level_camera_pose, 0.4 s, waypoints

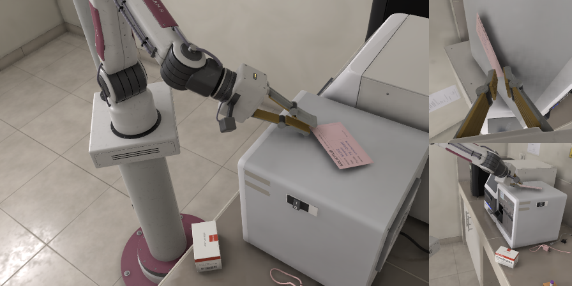R 133 595 645, 84 53 -9, -53 85 6, 14. Camera 1777, -6 70 71, 100 9 0
R533649411584553491447585506014

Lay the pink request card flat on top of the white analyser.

R527647412576564492436577507014
